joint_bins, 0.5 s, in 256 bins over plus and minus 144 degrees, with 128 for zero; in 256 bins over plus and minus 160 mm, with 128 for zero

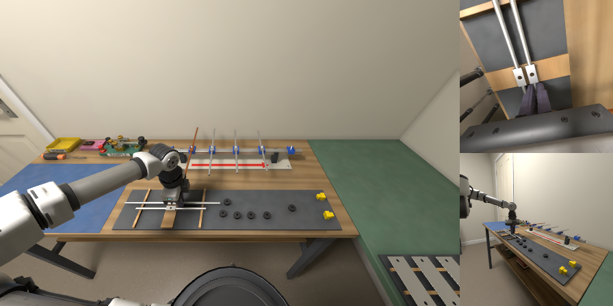R joints -90 106 97 126 81 74 -124, 585 179 832, 0 -1 -100, 100 -1 0, 7. Torso joints 569. Base. Head 0 42. Camera 254 0 1368, 74 0 -67, 0 -100 0

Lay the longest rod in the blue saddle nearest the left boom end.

127 131 122 127 122 131 133 0 128 128 128 128 128 128
